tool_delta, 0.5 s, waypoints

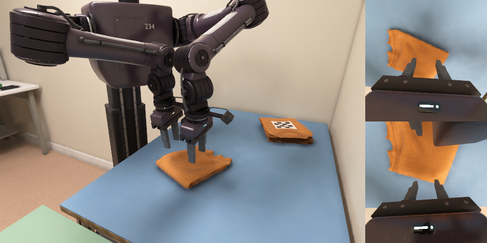R -39 340 679, 12 99 9, -53 15 -83, 43. L 42 340 592, 3 99 15, -54 14 -83, 51. Base. Camera 431, 0 37 93, 100 0 0

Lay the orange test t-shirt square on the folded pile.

R482549514499500504497 L485544518501500503501 B500500500
